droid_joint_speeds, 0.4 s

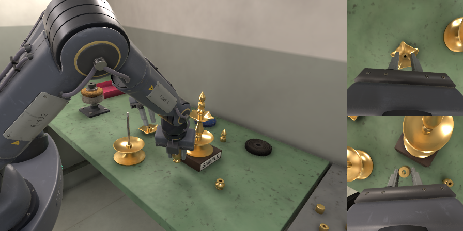R joints 1 41 16 100 -23 28 148, 526 -55 65, 23 37 -90, 85 -53 0, 32. L joints -3 36 -20 98 23 39 88, 516 229 47, 18 -33 -93, -88 -48 0, 31. Torso joints 523. Base. Camera 272 -656 510, 33 84 -43, 94 -35 4

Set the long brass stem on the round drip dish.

[0.01, -0.32, 0.43, -0.03, 0.13, 0.57, -0.26, 1.00, 0.00, 0.00, 0.00, 0.00, 0.00, 0.00, 0.00, 0.72, 0.001, 0.000, 0.000, 0.000]
